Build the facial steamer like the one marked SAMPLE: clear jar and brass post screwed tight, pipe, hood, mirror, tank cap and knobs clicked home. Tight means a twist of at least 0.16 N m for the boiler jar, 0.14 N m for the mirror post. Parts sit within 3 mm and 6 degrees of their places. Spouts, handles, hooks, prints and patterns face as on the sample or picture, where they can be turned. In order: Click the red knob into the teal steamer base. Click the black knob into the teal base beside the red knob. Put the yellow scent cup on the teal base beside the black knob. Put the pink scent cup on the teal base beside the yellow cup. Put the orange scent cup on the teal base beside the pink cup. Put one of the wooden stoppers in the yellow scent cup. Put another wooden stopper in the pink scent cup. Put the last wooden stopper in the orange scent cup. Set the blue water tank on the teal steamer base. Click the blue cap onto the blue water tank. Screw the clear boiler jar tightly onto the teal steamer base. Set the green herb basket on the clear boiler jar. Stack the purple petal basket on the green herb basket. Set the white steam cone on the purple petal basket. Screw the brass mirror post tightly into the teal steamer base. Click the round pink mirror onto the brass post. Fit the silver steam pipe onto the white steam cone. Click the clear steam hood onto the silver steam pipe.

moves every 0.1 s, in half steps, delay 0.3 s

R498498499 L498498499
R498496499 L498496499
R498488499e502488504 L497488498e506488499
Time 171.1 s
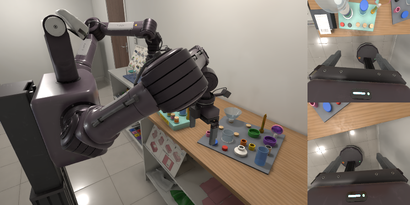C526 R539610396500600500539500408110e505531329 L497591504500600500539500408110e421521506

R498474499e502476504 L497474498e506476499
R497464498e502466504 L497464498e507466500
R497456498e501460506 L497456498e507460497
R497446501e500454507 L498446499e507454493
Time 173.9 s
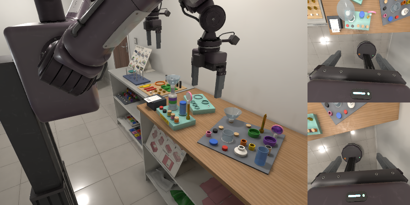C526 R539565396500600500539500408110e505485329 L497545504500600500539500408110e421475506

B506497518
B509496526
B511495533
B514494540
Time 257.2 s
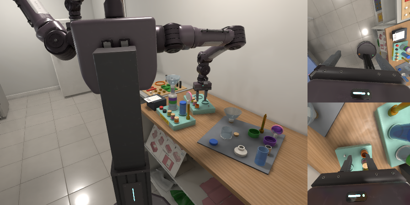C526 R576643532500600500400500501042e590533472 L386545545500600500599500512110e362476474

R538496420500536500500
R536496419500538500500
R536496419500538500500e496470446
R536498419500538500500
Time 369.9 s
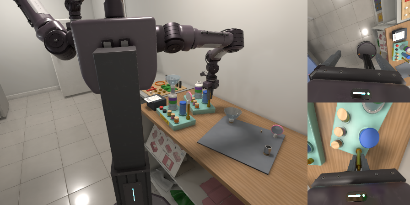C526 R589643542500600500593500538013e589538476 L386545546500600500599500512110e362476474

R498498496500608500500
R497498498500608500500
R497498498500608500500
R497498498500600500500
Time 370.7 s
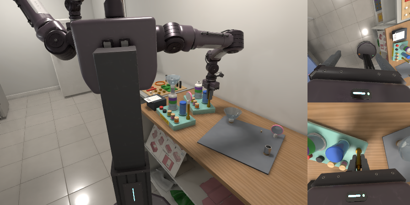C526 R589643542500600500538500408013e589539476 L386545546500600500599500512110e362476474

hold
R498496496500500500511
hold
hold
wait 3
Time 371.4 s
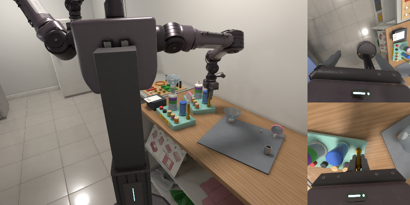C526 R589643542500600500534500406013e589539476 L386545546500600500599500512110e362476474

R498498499500492500500
R498500499500456500500
R499500497500418500500
R500498496500400500500
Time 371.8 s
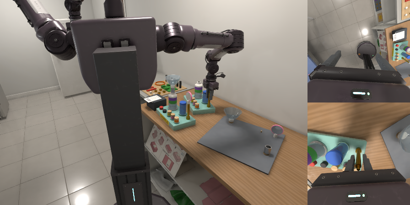C526 R589643542500600500535500406024e589539476 L386545545500600500599500512110e362476474

R500496496500394500500
R498496496500394500500
R498498496500396500500
R499498497502396501500
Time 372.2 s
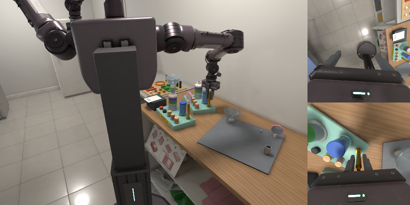C526 R589643542500600500583500444024e589539476 L386545546500600500599500512110e362476474

R501498498502394501500
R500498500501394498500
R500498500501396498500
R498498499500396500500
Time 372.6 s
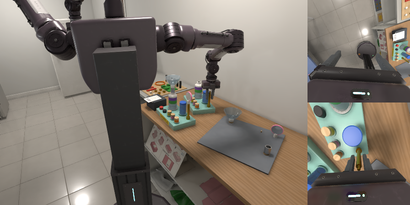C526 R589643541499600500598501520024e589539476 L386545546500600500599500512110e362476474

R499498497500396500500e499496506
R499498497500394500500
R500496500500394500500
R498498496500396500500
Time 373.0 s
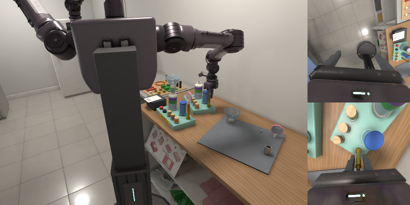C526 R589643542500600500555500584024e589538477 L386545546500600500599500512110e362476474

R497498498501396498500
R498498499501394498500
R498498499500394500500
R497498498500396500500
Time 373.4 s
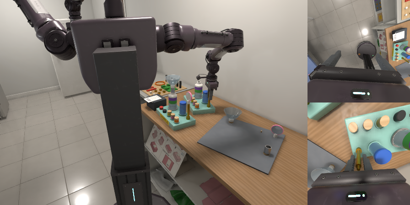C526 R589643542500600500478500598024e589538477 L386545546500600500599500512110e362476474

R496498500500396500500
R498496499500394500500
R497496498500402500500
R497498498502440501500
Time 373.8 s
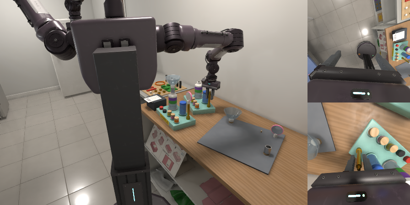C526 R589643542500600500415500553024e589538477 L386545546500600500599500512110e362476474

R498498496502478501500
R500498496500496500500
R499498497
hold
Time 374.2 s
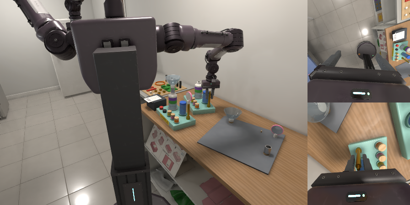C526 R589643543500600500400500498024e589538477 L386545546500600500599500512110e362476474

R497498498500500500476
hold
hold
hold
hold
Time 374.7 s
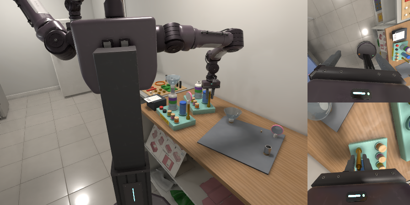C526 R589643542500600500400500498024e589538477 L386545546500600500599500512110e362476474

hold
R499498497500508500500
R499498497500542500500
R499498497500580500500
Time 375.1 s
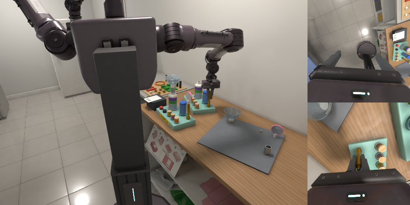C526 R589643542500600500400500498013e589538477 L386545546500600500599500512110e362476474

R499498497500596500500
R499498497500598500500
R499498497500598500500
R499498497500600500500
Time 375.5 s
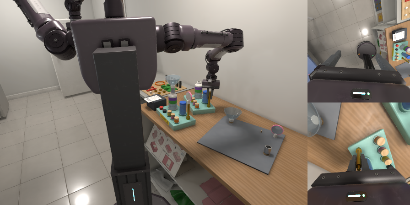C526 R589643542500600500411500546013e589538477 L386545546500600500599500512110e362476474

R499498497500600500500
R498498496500598500500
R498498496500600500500
R498498496500600500500
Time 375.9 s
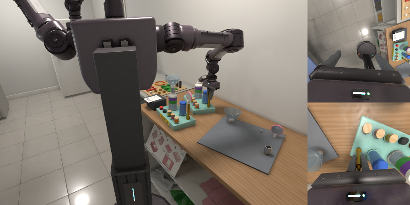C526 R589643542500600500466500594013e589539477 L386545546500600500599500512110e362476474

R498498496500598500500
R498498496500598500500e499500506
R498498496500600500500
R498498496500600500500
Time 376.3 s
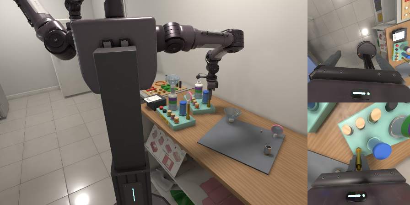C526 R589643542500600500540500592013e589539476 L386545546500600500599500512110e362476474

R498498496500600500500
R498498496500598500500
R497498498500598500500
R497498498500600500500
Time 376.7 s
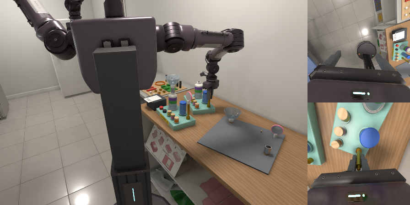C526 R589643542500600500592500540013e589538476 L386545546500600500599500512110e362475474

R497498498500600500500
R497498498500600500500
R497498498500600500500
R498498499500594500500
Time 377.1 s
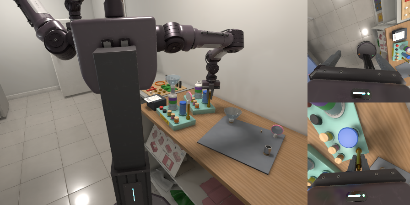C526 R589643542500600500594500467013e589539476 L386545546500600500599500512110e362475474

R498498499500560500500
hold
hold
hold
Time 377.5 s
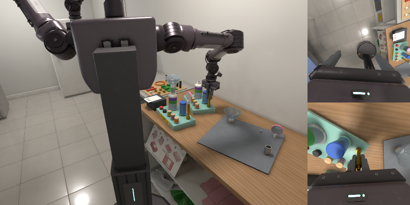C526 R589643542500600500558500419013e589539476 L386545546500600500599500512110e362475474

R499498497501502498511
hold
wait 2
R498494496500498500500
R497480498500486500500
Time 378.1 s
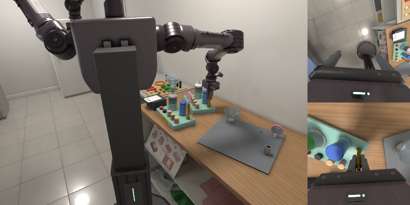C526 R589643542500600500557500417023e589539476 L386545546500600500599500512110e362475474

R498464499500474500500
R499450497500468500500
R499444497500466500500
R498440496500464500500
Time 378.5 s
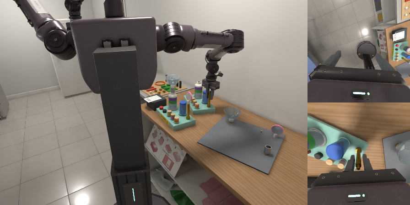C526 R589641542500600500562500422024e589538475 L386545546500600500599500512110e362475474

R501438494500466500500
R516446477500472500500
R533462459500474500500
R550486439500470500500e506462459
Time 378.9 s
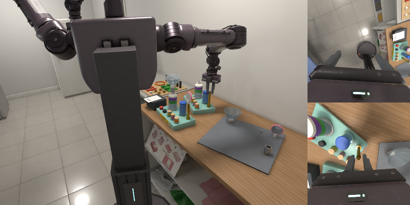C526 R589629542500600500580500441024e590532472 L386545546500600500599500512110e362475474

R560508426500466500500
R565518422500462500500
R566520421500462500500
R565518422500462500500
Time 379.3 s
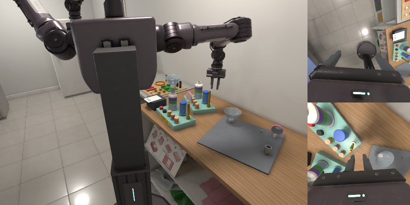C526 R597623532500600500592500460024e591523463 L386545546500600500599500512110e362476474

R565518422500462500500
R565518422500462500500
R565518422501462498500
R565518422501462498500
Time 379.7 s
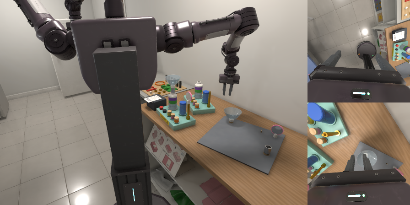C526 R612628515500600500599500488024e590515457 L386545546500600500599500512110e362476474

R566518421500462500500
R565520422500462500500
R565520422500462500500
R565520422500462500500
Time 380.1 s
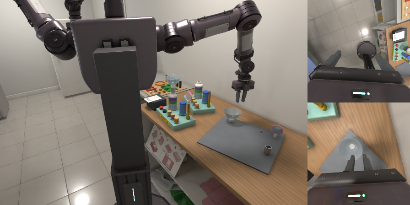C526 R627632499500600500598500517024e590512455 L386545546500600500599500512110e362476474

R564520424501462498500
R565522422501462498500
R563524421501464498500
R560524426501466498500
